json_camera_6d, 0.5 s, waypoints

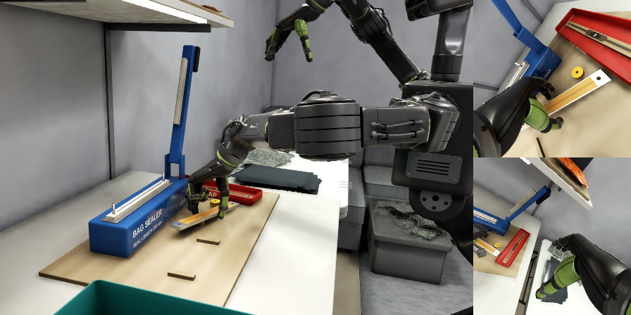R 140 -273 1008, -4 97 25, -87 -16 46, 96, tips 15 -12 123, 21 106 124, 4 106 125, -13 107 122, -28 104 102. L -67 130 899, -2 99 11, 87 8 -49, 57, tips 15 -14 124, 25 -93 125, 6 -79 125, -10 -40 66, -21 -39 60. Base. Camera 385, 4 -97 -25
{"right": {"position": [0.140, -0.273, 1.008], "rotation": [-0.485, 0.199, -0.852, -0.873, -0.157, 0.461], "gripper": 0.096, "thumb": [0.015, -0.012, 0.123], "index": [0.021, 0.106, 0.124], "middle": [0.004, 0.106, 0.125], "ring": [-0.013, 0.107, 0.122], "little": [-0.028, 0.104, 0.102]}, "left": {"position": [-0.067, 0.130, 0.899], "rotation": [0.491, -0.085, 0.867, 0.871, 0.076, -0.485], "gripper": 0.057, "thumb": [0.015, -0.014, 0.124], "index": [0.025, -0.093, 0.125], "middle": [0.006, -0.079, 0.125], "ring": [-0.010, -0.040, 0.066], "little": [-0.021, -0.039, 0.060]}, "base": [0.000, 0.000, 0.000]}

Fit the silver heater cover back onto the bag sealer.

{"right": {"position": [0.140, -0.273, 1.009], "rotation": [-0.485, 0.199, -0.851, -0.873, -0.157, 0.461], "gripper": 0.096, "thumb": [0.015, -0.012, 0.123], "index": [0.021, 0.106, 0.124], "middle": [0.004, 0.106, 0.125], "ring": [-0.013, 0.107, 0.122], "little": [-0.028, 0.104, 0.102]}, "left": {"position": [-0.066, 0.129, 0.901], "rotation": [0.519, -0.095, 0.849, 0.849, 0.169, -0.500], "gripper": 0.050, "thumb": [0.015, -0.014, 0.124], "index": [0.023, -0.079, 0.125], "middle": [0.006, -0.080, 0.125], "ring": [-0.010, -0.040, 0.066], "little": [-0.021, -0.039, 0.060]}, "base": [0.000, 0.000, 0.000]}
